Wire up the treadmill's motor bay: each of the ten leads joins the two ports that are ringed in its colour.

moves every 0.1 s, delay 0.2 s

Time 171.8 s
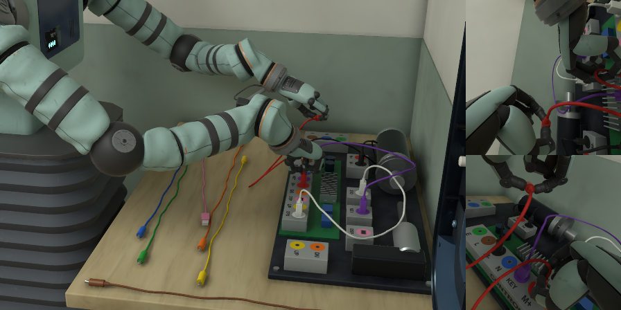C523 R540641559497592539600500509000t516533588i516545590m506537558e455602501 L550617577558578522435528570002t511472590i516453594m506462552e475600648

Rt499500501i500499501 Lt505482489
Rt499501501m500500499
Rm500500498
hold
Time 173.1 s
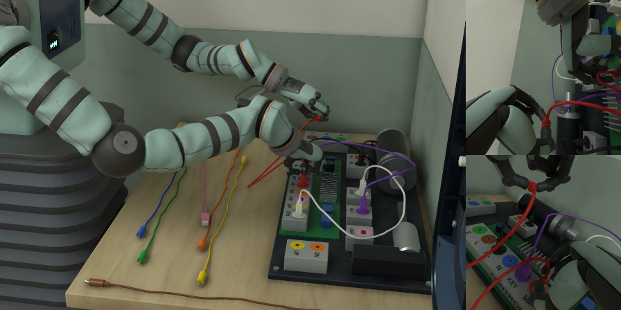C523 R540641559496592539600500509007t515525590i515554592m505536560e455602501 L550617577558578522435528570002t512472591i516453594m506462552e475600648

R499493499
R499493498
R499494499
hold
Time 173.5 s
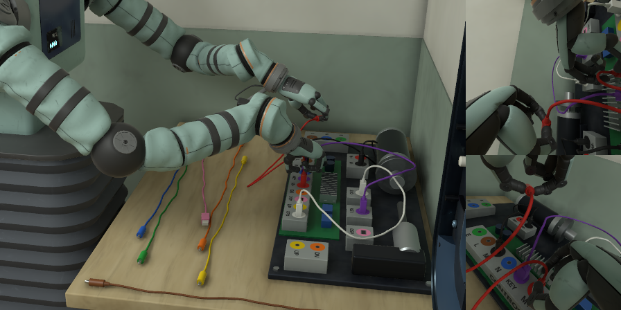C523 R540639559496592539600500509007t515525591i515554592m505536562e455601501 L550617577558578522435528570002t513472591i516453593m506462552e475600648

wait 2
Rt500497500i500503500
R499497499 Lt505481489
hold
R498496500 L499498500500499501500
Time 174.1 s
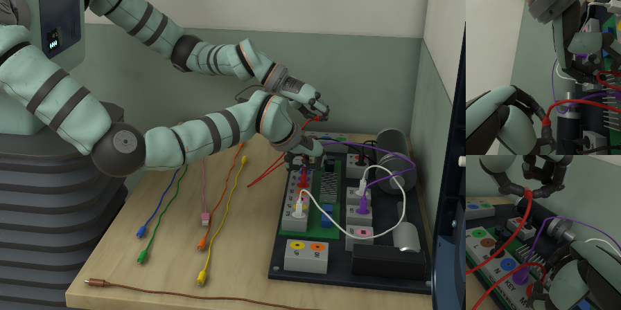C523 R540638559496592539600500509009t515524591i515555592m505536562e455601500 L550617577558578522435528570002t513472591i516453593m506462552e475600648

R498488498 L500497500494495502500
R499479496 L501495501488492503500
R499474494 L502495502486491503500
R499474492 L503495503486491504500
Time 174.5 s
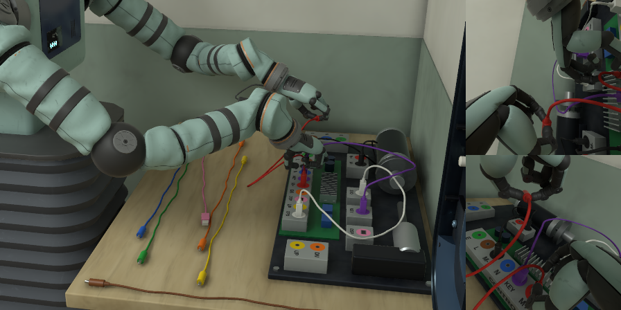C523 R540635558496592539600500509011t515522591i515556592m505536562e456600499 L550616577555581520431531565003t514473591i516453593m506462552e474601647

R499475490 L505496504485490504500
R497478488499500500500 L506497505485490504500t504482490i504517486
R494485484498501500500 L507498506486491503500t503486493i503514490
R491491482497501500500 L508498506486491503500t502490495i502510493
